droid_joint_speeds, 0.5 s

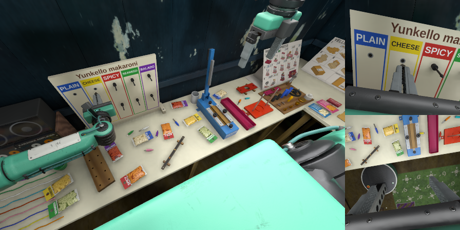R joints 14 112 7 120 119 -97 30, 395 -442 520, 0 0 -100, 1 -100 0, 110. L joints 66 29 -94 107 -27 -81 -82, 694 81 303, 100 1 0, 1 -100 0, 4. Torso joints 701. Base. Camera 136 -23 747, 57 -28 -78, -43 -90 1

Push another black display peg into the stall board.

[0.00, 0.00, 0.00, 0.00, 0.00, 0.00, 0.00, 0.00, 0.02, -0.02, 0.02, -0.09, 0.02, 0.07, 0.01, 1.00, 0.000, 0.000, 0.000, 0.000]
